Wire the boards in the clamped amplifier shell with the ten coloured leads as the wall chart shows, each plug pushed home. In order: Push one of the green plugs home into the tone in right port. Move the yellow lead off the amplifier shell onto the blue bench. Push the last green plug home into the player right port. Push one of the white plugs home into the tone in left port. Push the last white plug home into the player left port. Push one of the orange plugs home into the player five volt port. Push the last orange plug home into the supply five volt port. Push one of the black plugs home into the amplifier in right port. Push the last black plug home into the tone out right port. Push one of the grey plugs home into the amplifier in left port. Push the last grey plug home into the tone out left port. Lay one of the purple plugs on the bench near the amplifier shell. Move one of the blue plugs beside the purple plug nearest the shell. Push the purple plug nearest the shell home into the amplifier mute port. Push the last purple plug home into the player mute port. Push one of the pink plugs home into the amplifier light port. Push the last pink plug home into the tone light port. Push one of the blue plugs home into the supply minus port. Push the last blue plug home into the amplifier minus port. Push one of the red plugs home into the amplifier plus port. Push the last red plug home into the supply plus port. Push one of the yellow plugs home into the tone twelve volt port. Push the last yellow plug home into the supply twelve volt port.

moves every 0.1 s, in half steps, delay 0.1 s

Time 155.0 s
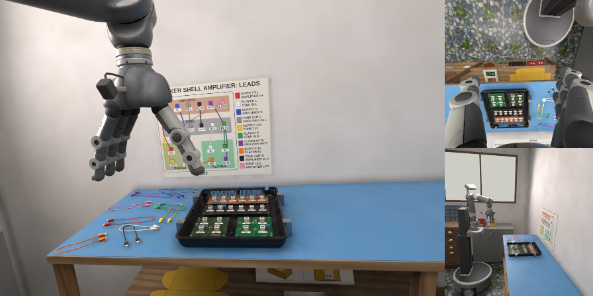C511 R462525361500600500402500522152t500408676i530590678m500590678r470590678e382452304

hold
Ri500503499r500503499
Ri500513494r500513494
Ri500520490r500520490
Ri500528482r500528482
Ri500522485r500522485
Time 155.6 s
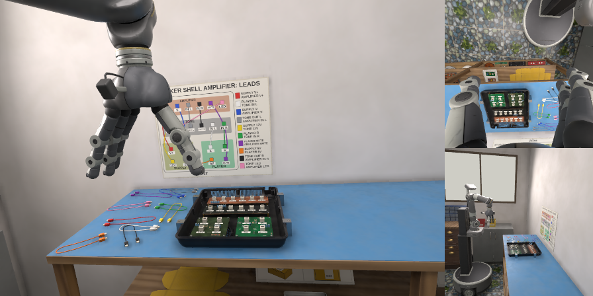C511 R462525361500600500402500522152t500408676i530605672m500590678r470605672e382452304

Ri500515489r500515489
Ri500508494r500508494
hold
hold
R500496500
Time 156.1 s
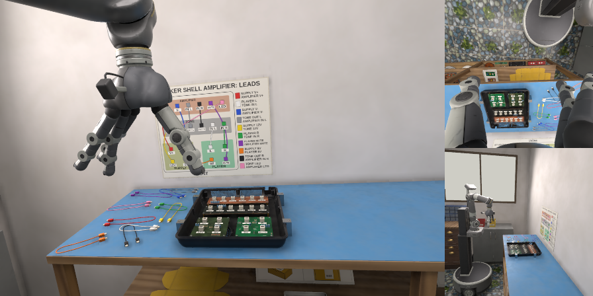C511 R462525361500600500402500522152t500407676i530624657m500590678r470624657e382452304

R500488500e500488500
R500478500e500476500
R500468500e500466500
R500460500e500462500
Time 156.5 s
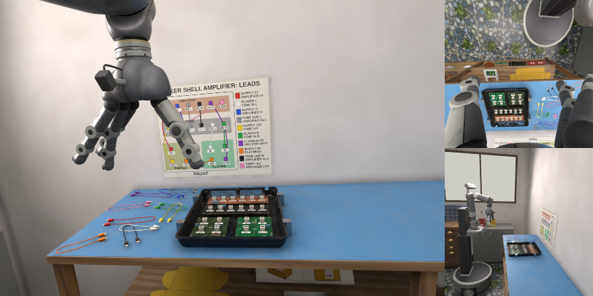C511 R462521361500600500402500522152t500407676i530625657m500590678r470625657e382449304

R500450500e500460500
R500452500e500460500
R500458500e500460500
R500462500e499460502
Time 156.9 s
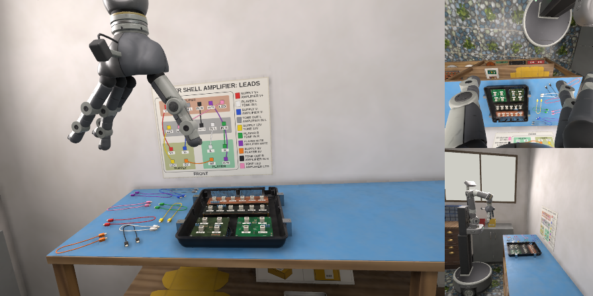C511 R462511361500600500402500522152t500407676i530625657m500590678r470625657e382441304

R500462500e499460502
R500460500e500460500
R500460500e500460500
R500460500e500460500
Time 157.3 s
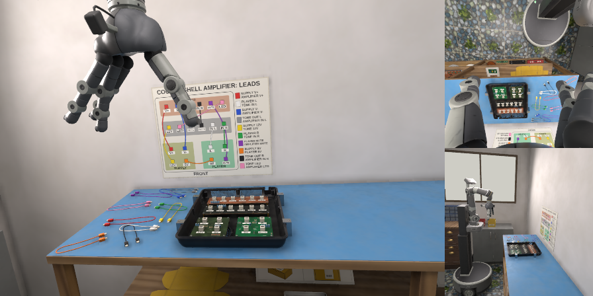C511 R462502361500600500402500522152t500407676i530625657m500590678r470625657e382432304

R500460500e500460500
R500462500e500460500
R498462499e500460500
R498462499e500460500
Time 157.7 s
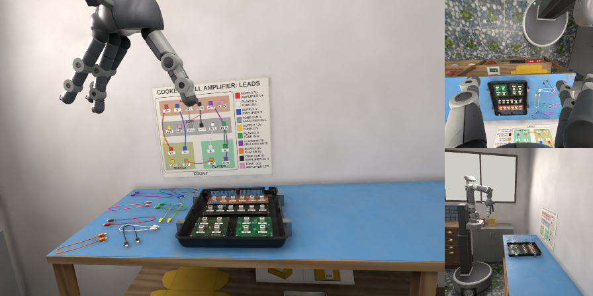C511 R462494361500600500402500522152t500407676i530625657m500590678r470625657e382423304

R500458500e500460500
R500458500e500460500
R500460500e500460500
R500460500e500460500
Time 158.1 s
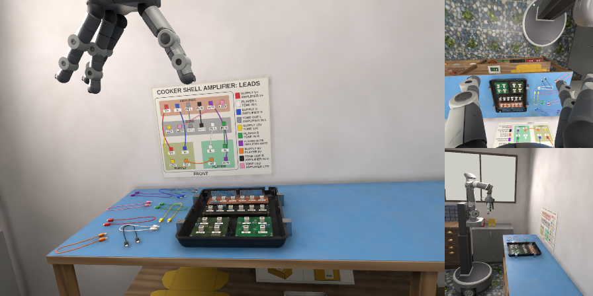C511 R462484361500600500402500522152t500407676i530625657m500590678r470625657e382414304

R500462500e500460500
R500468500e500460500
R500476500e500464500
R500486500e500478500
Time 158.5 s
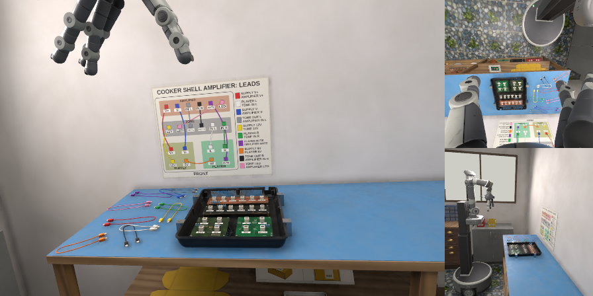C511 R462476361500600500402500522152t500407676i530625657m500590678r470625657e382405304

R500496500e500494500
hold
hold
hold
hold
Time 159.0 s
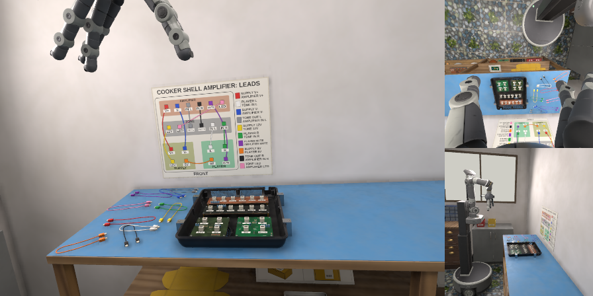C511 R462475361500600500402500522152t500407676i530625657m500590678r470625657e382402304

B500500498
B500500491
B500500480
B500500469
B500500459
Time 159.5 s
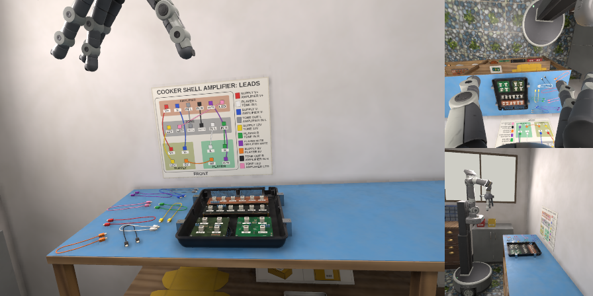C511 R463475360500600500403500523152t500407676i530625657m500590678r470625657e382402303

B500500451
R501500498 B500500444
B500500437
B500500431
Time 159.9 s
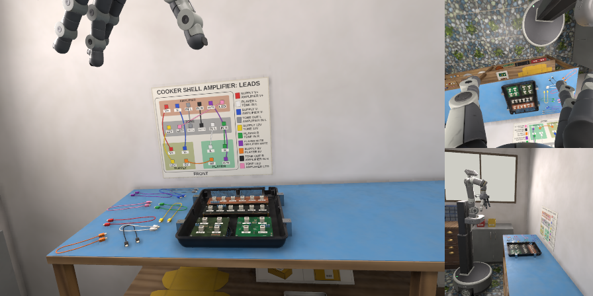C511 R471475343500600500408500539152t500407676i530625657m500590678r470625657e382402301

B500500427
R501498498 B500500424
B500500422
B500500423
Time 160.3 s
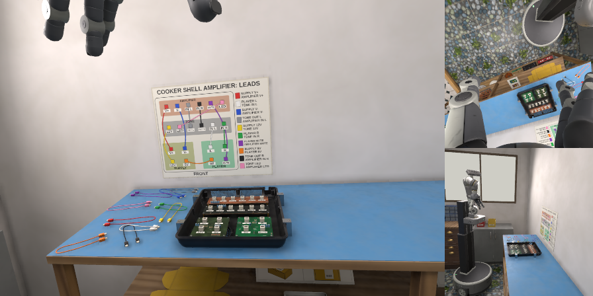C511 R478475318500600500419500558152t500407676i530625657m500590678r470625657e382402297

B500500424
B500500427
B500500431
B500500436
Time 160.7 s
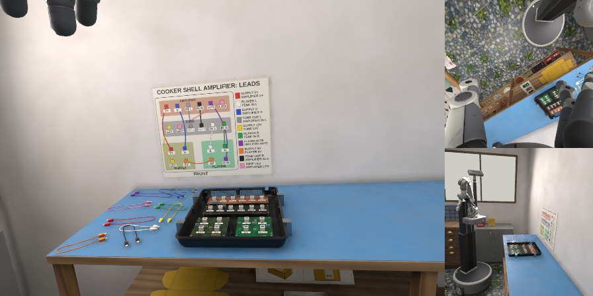C511 R480475291500600500434500576152t500407676i530625657m500590678r470625657e381402293

R499500502 B500500443
B500500451
B500500460
B500500470
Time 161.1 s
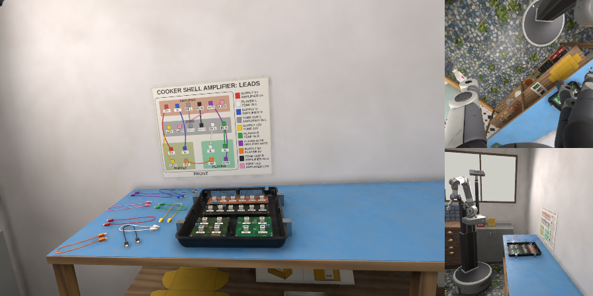C511 R476475270500600500449500586152t500407676i530625657m500590678r470625657e379402290

R501500503 B500500480
B500500490
B504500495
B515500492
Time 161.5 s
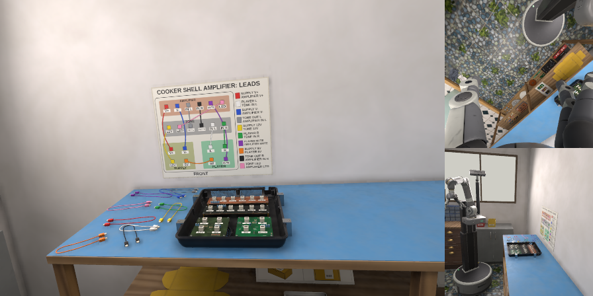C511 R474475263500600500455500589152t500407676i530625657m500590678r470625657e379402289

B530500484
B543499476
B551499471
B556499470
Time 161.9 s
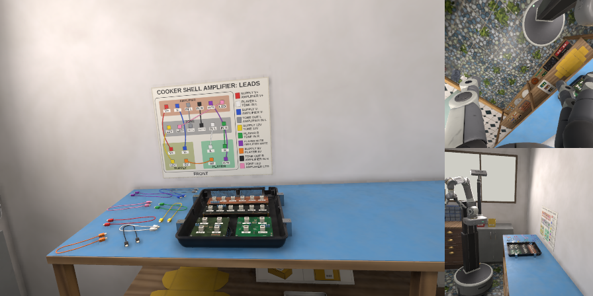C511 R483475263500600500459500591152t500407676i530625657m500590678r470625657e389402294

B557498469
B552498470
B544499477
B533499484
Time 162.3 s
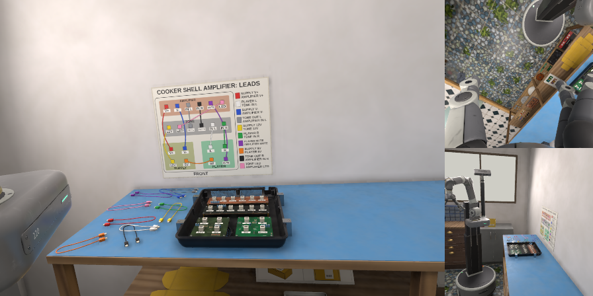C511 R501475262500600500468500595152t500407676i530625657m500590678r470625657e410402301

B519500490
B506500499
B501500509
B503500521
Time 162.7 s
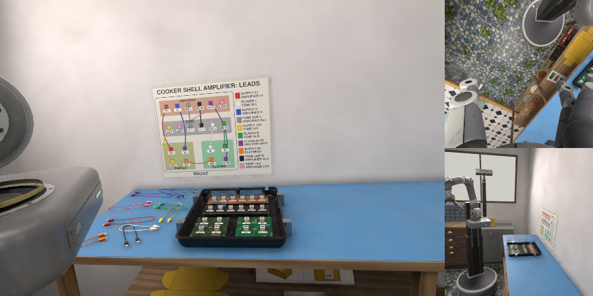C511 R509475262500600500471500596152t500407676i530625657m500590678r470625657e419402304

R503500503 B506500533
B508500543
R501500503 B509500551
B511500559
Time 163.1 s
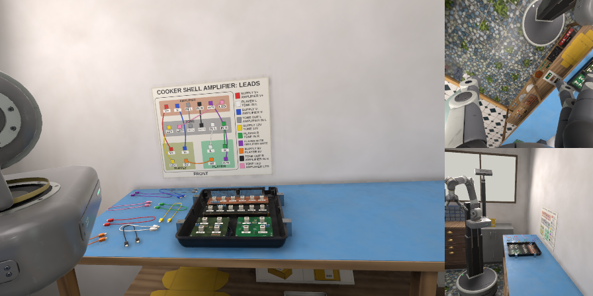C511 R516475273500600500462500593152t500407676i530625657m500590678r470625657e422402306

B512501567
R503500503 B513501572
B514501574
B514501576
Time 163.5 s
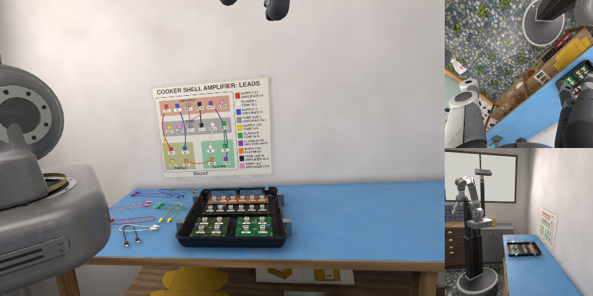C511 R527475297500600500445500583152t500407676i530625657m500590678r470625657e429402311

B514501576
B514501573
B513501570
B512501565
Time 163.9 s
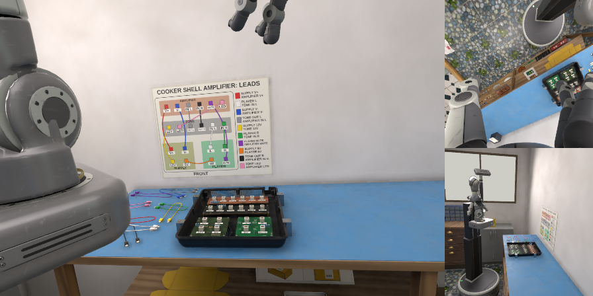C511 R534475328500600500427500568152t500407676i530625657m500590678r470625657e436402319

B511501557
B509500549
R501500498 B507500540
B506500530
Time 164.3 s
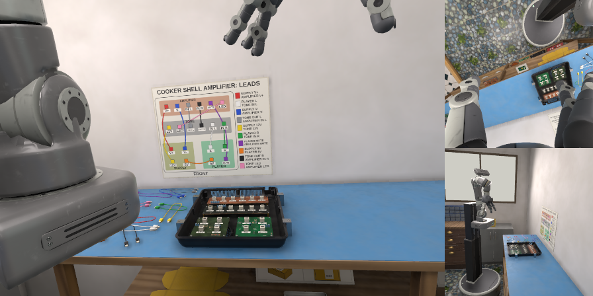C511 R534475353500600500416500554152t500407676i530625657m500590678r470625657e439402326

B504500519
R501500498
hold
hold
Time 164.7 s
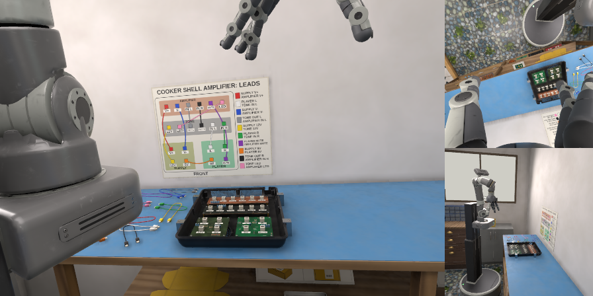C511 R534475362500600500412500548152t500407676i530625657m500590678r470625657e440402329

hold
hold
hold
hold
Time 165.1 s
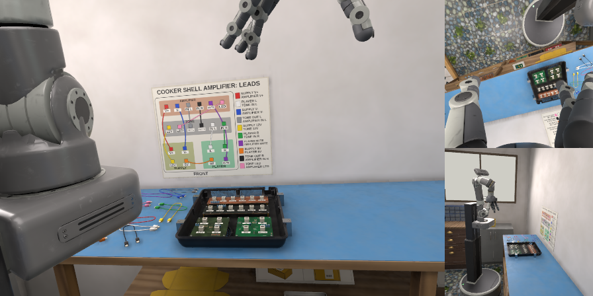C511 R534475361500600500413500549152t500407676i530625657m500590678r470625657e440402329

R493500513499502502500t500508500m500492500
R484500526497506503500t500512500m500488500
R473500546495512502500t500511500m500489500
R463500563494516504500t500509499m500490499
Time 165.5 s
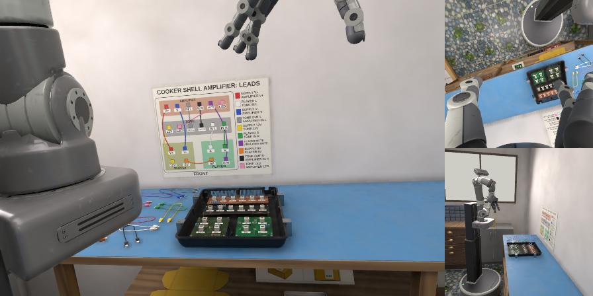C511 R532475364499600499414499551145t500414677i530625657m500583679r470625657e440402330

R452500583495520509500t500508499m500489499
R444500599493524513500t500507500m500489500
R441500607493526513500t500507500m500488500
R439502606493526513500t500507500m500488500
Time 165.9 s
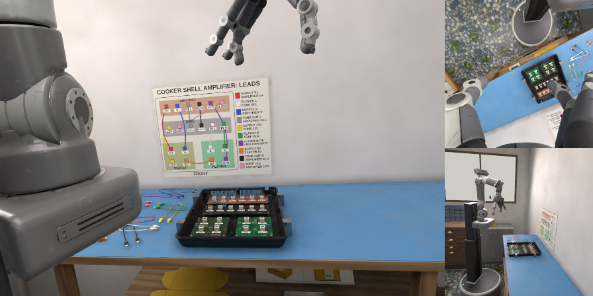C511 R522475381492600495423497563122t500424676i530625657m500569678r470625657e439401339

R441504600493524513500t500507500m500488500
R445510597495524513500t500508500m500488500
R452522589497524514500t500508500m500488500e490512581
R461536575498524512500t500509499m500488495e489514579
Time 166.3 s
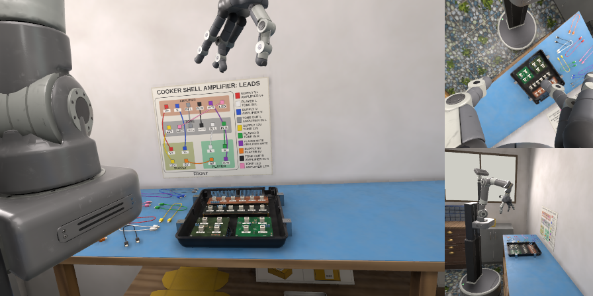C511 R508476404482598492437495578100t500432676i530625657m500555678r470625657e438402357

R470550562499522510500t500509500m500488490
R478562552499520510500t500510500m500487483
R482570545500520511500t500510500m500489487
R485574542500520511500t500510500m500489492
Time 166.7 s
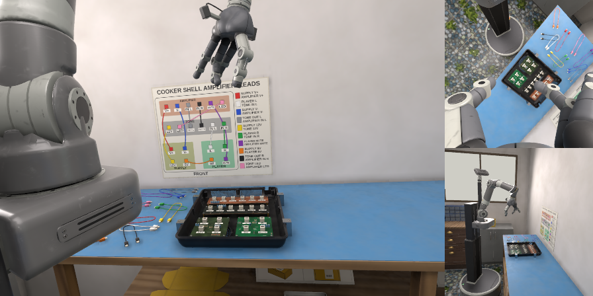C511 R501487419473596493452493587074t500441676i530625657m500539668r470625657e436406374

R485574542501518509500t500511494m500490497
R485574542501518509500t500512489m500489499e502530562
R484574539501520509500t500512485m500488500e502534562
R486576540501520509500t500513486m500495500
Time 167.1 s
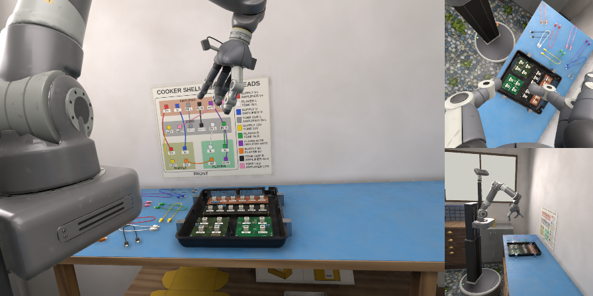C511 R496503429464593496466491594048t500455672i530625657m500526660r470625657e437412388

R486574540501520509500t500510491m500495500
R486574540502520507500t500507496m500497500
R485574542504520508500t500505499e506538551
R484574541504520508500t500505501e506542551
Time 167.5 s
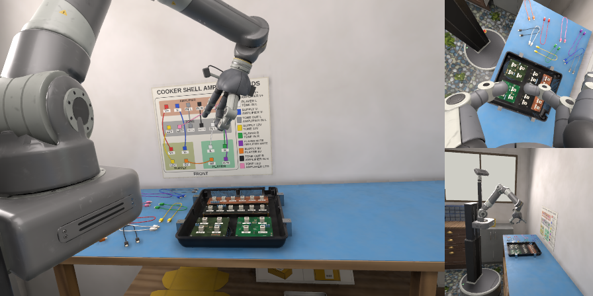C511 R493520438457590502482490598027t500468657i530625657m500519660r470625657e439420401

R486576540504520508500t500508501e507542547
R486576540504520508500e509544546
R486574540504520508500t500506500e508546543
R484574539506522508500t500505500e509548541
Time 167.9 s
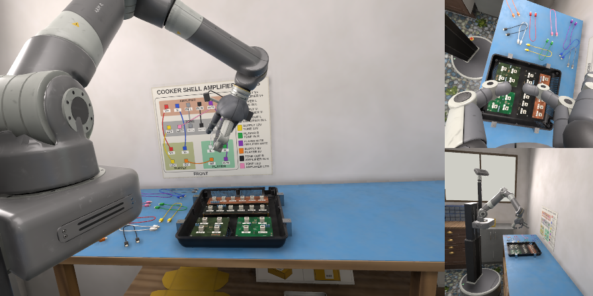C511 R489537448451587509497488599019t500475658i530625657m500517660r470625657e441430412

R484574539506520508500t500505500e508548539
R487570538504520508500t500501498i500498501m500496498r500499501e507546534
R488560534504518506500t500502499i500499500m500500499r500499500e505540529
R491550526505514504500i500500499r500499500e503534522
